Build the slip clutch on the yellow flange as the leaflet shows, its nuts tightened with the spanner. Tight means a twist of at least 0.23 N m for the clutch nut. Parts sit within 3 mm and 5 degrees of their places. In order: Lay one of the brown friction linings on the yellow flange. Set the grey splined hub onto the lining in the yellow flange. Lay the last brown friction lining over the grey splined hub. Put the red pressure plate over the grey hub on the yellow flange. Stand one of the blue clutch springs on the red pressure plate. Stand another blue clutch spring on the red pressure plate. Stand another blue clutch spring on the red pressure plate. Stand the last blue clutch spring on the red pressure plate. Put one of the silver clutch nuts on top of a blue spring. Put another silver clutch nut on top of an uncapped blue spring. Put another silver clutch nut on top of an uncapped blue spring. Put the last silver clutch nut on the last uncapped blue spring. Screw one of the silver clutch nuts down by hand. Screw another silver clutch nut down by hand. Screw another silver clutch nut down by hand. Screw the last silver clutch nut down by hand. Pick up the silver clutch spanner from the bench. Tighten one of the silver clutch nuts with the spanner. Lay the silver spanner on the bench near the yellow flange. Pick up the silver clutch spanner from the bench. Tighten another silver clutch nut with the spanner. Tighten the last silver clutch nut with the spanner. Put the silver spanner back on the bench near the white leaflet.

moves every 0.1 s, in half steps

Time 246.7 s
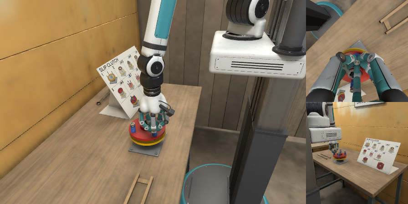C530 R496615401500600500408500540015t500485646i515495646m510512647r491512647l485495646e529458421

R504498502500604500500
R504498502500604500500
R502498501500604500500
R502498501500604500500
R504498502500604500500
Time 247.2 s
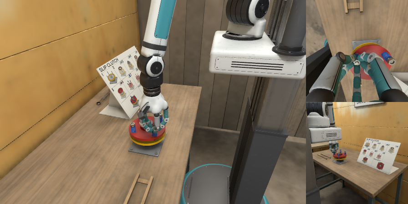C530 R496615401500600500482500598015t500485646i515495646m509512647r491512647l485495646e529458421

R504498502500602500500
R502498501500602500500
R502498501502604501500
R502498501502592501500
R502498501499552502500
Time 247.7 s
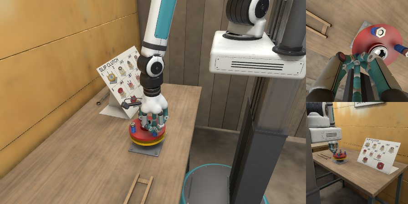C530 R496615401500600500569499573015t500484646i515495646m510512647r491513647l485495646e529458421

hold
R504498502500502500500
hold
R502498501
Rt500501500i498502499m497498499r501497499l502499499
Ri499500500m499500500r500499500l501500500
Rt500499500i501500500m501500500r500501500l499500500
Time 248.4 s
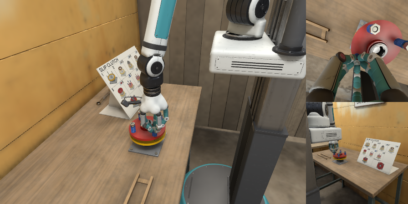C530 R496615401500600500574500568017t500483647i516495647m510513648r491513647l484495647e529458421

Rm501500500r500501500l499500500
Rt500499500i501500500m501501500r499501500l499500500
Rt500498500i501500500l499499500
Rt500497500i502499500m501502500r498502500l498499500
Rt500498500l498499500
Rm502503500l498499500
Ri501500500m501502499
R504498502500488500500i501500500
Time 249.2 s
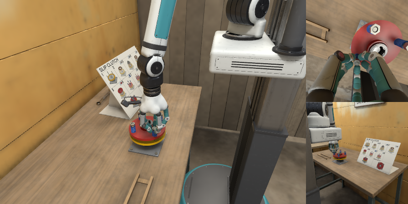C530 R496615401500600500574500568023t500481647i518494647m512516647r489516647l482494647e529458421

R504498502500448500500l499500500
R502498501500414500500
R502498501500400500500
R502498501500398500500
R504498502500398500500m499500500
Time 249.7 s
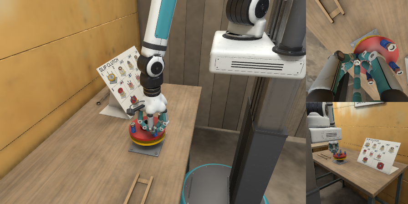C530 R496615401500600501509499600023t500480647i519494647m512516647r489516647l481494647e529458421

R504498502498410499500
R502498501498450499500
R501498503500484500500
hold
hold
